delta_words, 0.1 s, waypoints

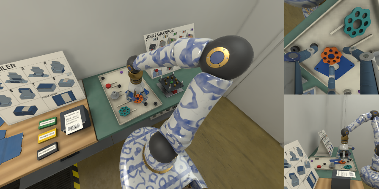R -31 565 402, 0 100 0, -81 0 59, 73, tips 0 -49 147, 37 21 146, -36 21 146. Base. Camera 613, 0 80 60, 100 0 0

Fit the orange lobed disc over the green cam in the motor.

R down 2 cw 1 open 2t500503500i503502500m497502500 B500500500
